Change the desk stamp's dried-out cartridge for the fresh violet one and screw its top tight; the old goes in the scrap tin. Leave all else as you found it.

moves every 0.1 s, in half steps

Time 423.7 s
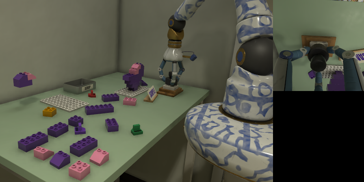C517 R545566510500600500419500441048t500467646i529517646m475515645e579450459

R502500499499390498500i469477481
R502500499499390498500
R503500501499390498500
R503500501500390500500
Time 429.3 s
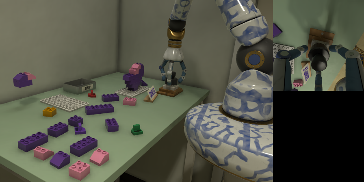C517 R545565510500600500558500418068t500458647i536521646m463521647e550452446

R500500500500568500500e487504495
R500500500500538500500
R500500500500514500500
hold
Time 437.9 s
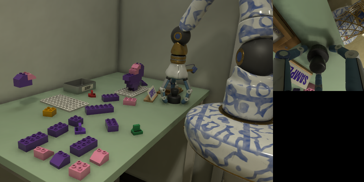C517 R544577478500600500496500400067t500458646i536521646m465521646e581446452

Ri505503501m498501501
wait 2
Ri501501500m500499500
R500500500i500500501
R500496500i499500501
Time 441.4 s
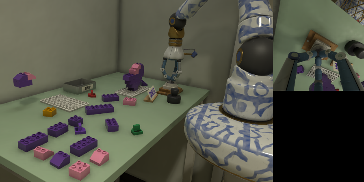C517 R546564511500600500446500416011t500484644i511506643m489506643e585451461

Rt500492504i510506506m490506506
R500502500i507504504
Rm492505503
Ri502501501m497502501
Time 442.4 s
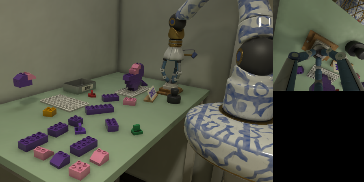C517 R546565511500600500446500416017t500483646i514508647m486508647e585451461

Rt500504500i496498500m504498500
Rt500504500i495497500m505497500
Rt500504500
Rt500504501i499500500m505497500
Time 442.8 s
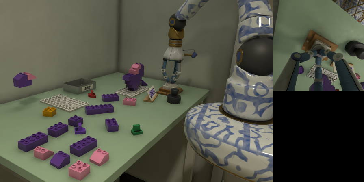C517 R546565511500600500446500416009t500487646i511506647m489506647e585451461

Rt500503499i494497497m506497497
Rt500510494i484491490m516491490
Rt500514491i479488486m520489486
Rm519490487
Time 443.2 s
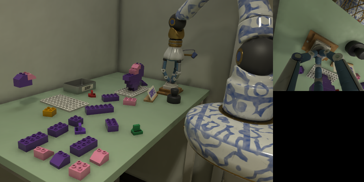C517 R546565511500600500446500416005t500489646i509505646m491505647e585451461

Rt500512493i481490487
R500498500
R500496500
R500494500
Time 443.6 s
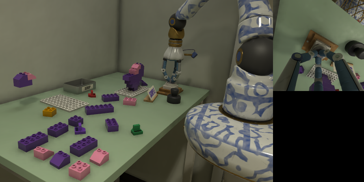C517 R546564511500600500446500416005t500489645i509504646m491505646e585451461

R500494500
R500494500
R500494500t500513493i480490487m520490487
R500494500
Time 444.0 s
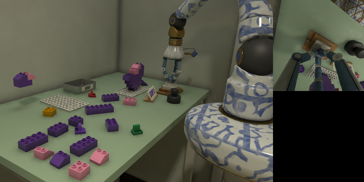C517 R546563511500600500446500416005t500489645i509505646m491505646e585450460

R500494500t500513492i479490486m521490485
R500494500t500515491i478489484m522489484
Rt500516490i475487482m524488482
R500498500t500517490i474487481m526487481
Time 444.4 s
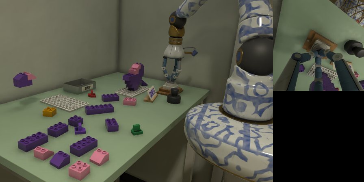C517 R546562511500600500446500416004t500490645i509504646m491505646e585450460

hold
hold
R499492498
R499484498
R496470493
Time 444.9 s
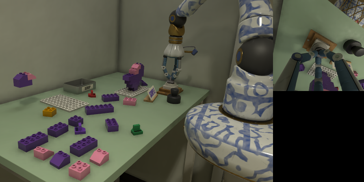C517 R546561511500600500446500416004t500490645i509504646m491504646e585450459

R488460486500502500500
R469462458501506502500
R448470431502510503500
R428484409501512504500
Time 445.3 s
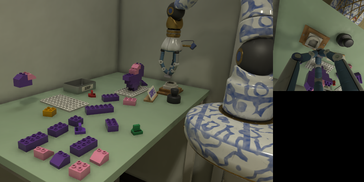C517 R540554503499600502443501418004t500490645i509504646m491504646e583445450

R419494398501514504500m526488480
R411500401502516506500
R404500405502516506500
R393500420500516507500
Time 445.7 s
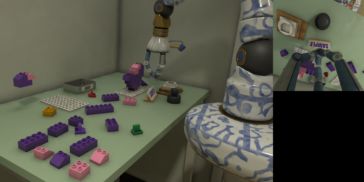C517 R521553483496600504434500425004t500490645i509504646m491505646e576442441

R382500437500516507500
R373500463500516507500
R368500491502516506500
R368500519502516506500
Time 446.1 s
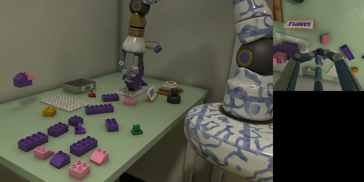C517 R496553474493600505426498433004t500490645i509504646m491505646e564446446

R374500542500516507500
R379500560500516507500
R384500571503516508500e426572551
R387500579503516508500i473488480m526489480
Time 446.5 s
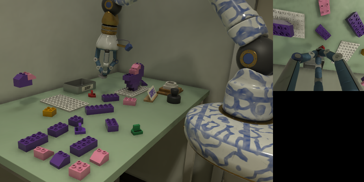C517 R470553484490599506419496442004t500490645i509504646m491505646e547459457

R394502582503516508500
R399514579503514508500
R409528572503512508500
R438542554503510505500
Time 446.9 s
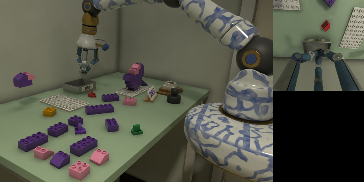C517 R450554498487599507414493450004t500490645i509505646m491505646e530481463

R466544532503506505500
R487528516
hold
R501502504
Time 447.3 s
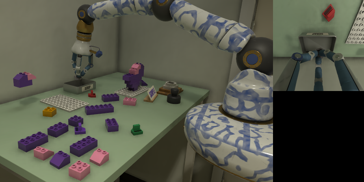C517 R443561503485599509412491453004t500490645i509505646m491505646e525489463

hold
R501502502
R504512502498500497500
R505524504496500493500
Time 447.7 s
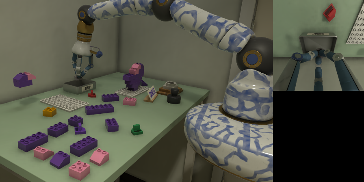C517 R444562504486599509412492453004t500490645i509505646m491505646e525490463

R502540503
R500550500
R500542500
R500528500
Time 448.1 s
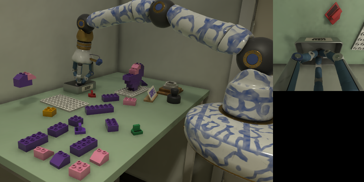C517 R444571504488599507412493453004t500490645i509505646m491505646e523495464

R500512500
hold
hold
Rt500508496i485494492m515494492
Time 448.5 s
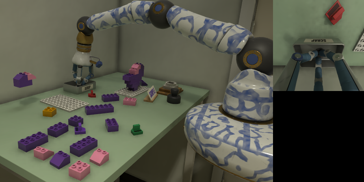C517 R444573504488599507412493453004t500490645i509505646m491505646e523495464

R500502500t500499500i499500500m501500500
Ri501500500m499500500
Rt500499500i501500500m499501500
Rt500498500i501501500m500501499
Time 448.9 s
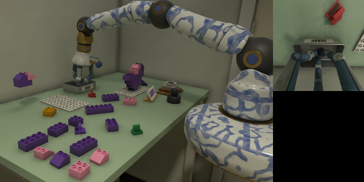C517 R444573504488599507412493453009t500488645i511505647m488506647e523495464

Rt500497500i502501500m499501499
Rt500495500i505504499m496503499
Rt500496501i505504500m495503500
Rm497502500
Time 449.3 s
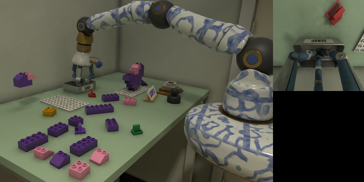C517 R444573504488599507412493453019t500483646i515509646m485509646e523496464

Rt500498501
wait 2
R502498499
R502496499
R501484502
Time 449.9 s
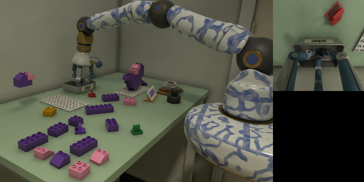C517 R444573504488599507412493453021t500482646i516510647m484509646e524495464

R501468502
R502446496
R502424489499504498500
R505426465497516499500
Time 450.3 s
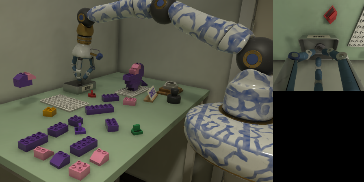C517 R444562503488599507411493454021t500482646i516510647m484509646e524491463

R511452430496534501500
R519476400493550500500
R522492379490562500500
R523498371488566501500e520430448
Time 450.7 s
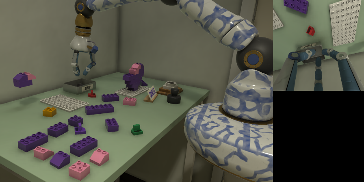C517 R448556484490599507401491486021t500482646i516510647m484509646e529474455

R526500367490568500500e517440443
R526500367490568500500
R523500366490568500500
R523498366492568498500
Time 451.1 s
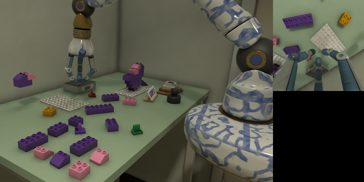C517 R453556456493600505407492535021t500482646i516510647m484509646e532462442

R524500368491568497500
R526500367491568497500
R524500368493568497500
R524500368495568496500
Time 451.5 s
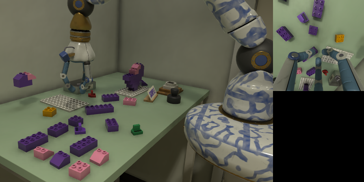C517 R459556428497600502435496575021t500482646i516510647m484509646e533456427

R523502371495566496500
R520518390495558496500
R514544418496542498500
R508554451497526499500
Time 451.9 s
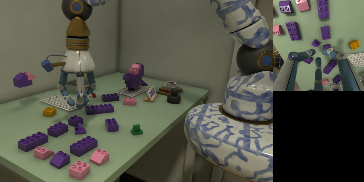C517 R463560405500600501470499595021t500482646i516510647m484509646e532456415

R504542481
R501522497
hold
hold
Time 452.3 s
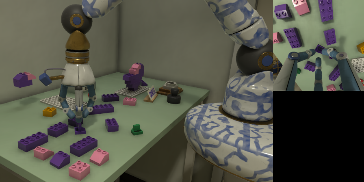C517 R463566403500600500475500597021t500482646i516510647m484509646e530458414

hold
R503502505t500497500i502501500m497502500
R508506509
R507510507
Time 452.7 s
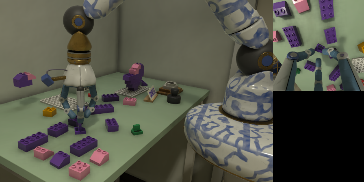C517 R465567404500600500474500597025t500479646i518510647m482510646e530457414

R502516503
R498524501
R500526500
R500522500
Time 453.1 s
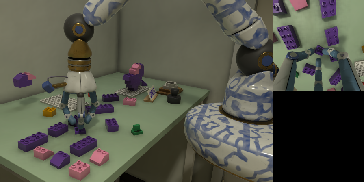C517 R464572404500600500474500597026t500479646i518511647m481511646e529459415

R500518500
R500510500
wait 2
R500500500
hold
Rt500505500i496497500m503498500
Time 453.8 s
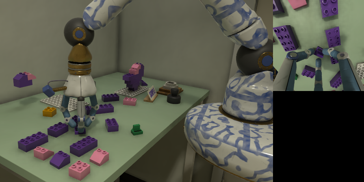C517 R464574404500600500474500597026t500479646i518511647m481511646e527460414

hold
Rt500505500i495497500m504498500
Rt500505500i495497500m504498500
Rt500505500i495497500m504498500
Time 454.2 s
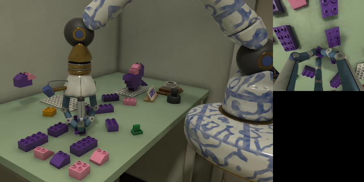C517 R464574404500600500474500597015t500485647i513507647m485509646e527460414

Rt500505500i495497500m504498500
Rt500505500i495497499m504498500
Rt500503500i497498499m504498500
Rt500504498i493496496m506497497
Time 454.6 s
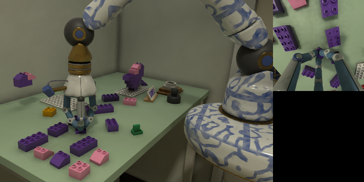C517 R464574404500600500474500597007t500490647i510505647m488507647e527460414

Rt500511493i483491489m515491490
Rt500519488i475486481m523486482
Rt500519488i474486480m524486482
R500488500m524488483
